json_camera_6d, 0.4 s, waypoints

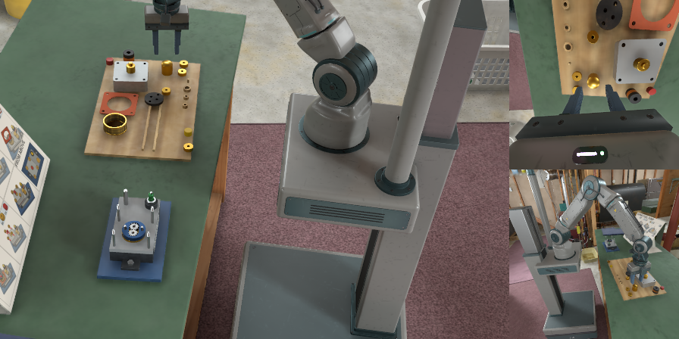R -232 -318 2077, -8 73 68, -99 4 -15, 43. Base. Camera 1286, 8 -73 -68
{"arm": {"position": [-0.232, -0.318, 2.077], "rotation": [0.137, 0.680, -0.720, -0.988, 0.037, -0.153], "gripper": 0.043}, "base": [0.000, 0.000, 0.000]}

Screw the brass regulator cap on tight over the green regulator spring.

{"arm": {"position": [-0.233, -0.291, 2.101], "rotation": [0.268, 0.669, -0.693, -0.960, 0.128, -0.248], "gripper": 0.043}, "base": [0.000, 0.000, 0.000]}
